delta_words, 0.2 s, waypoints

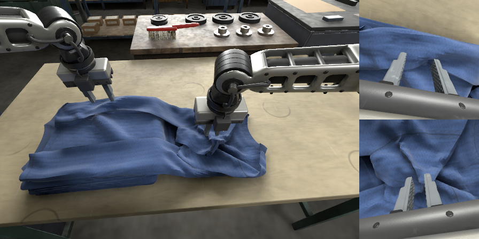R 90 376 288, -1 99 14, 100 1 4, 19. L -231 335 382, -1 98 17, 99 -1 11, 45. Base. Head 0 49. Camera 1254, 0 75 66, 100 0 0

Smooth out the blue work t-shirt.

R right 6 down 1 near 16 tipaway 0 L right 20 down 1 away 6 tipaway 0 B500500500
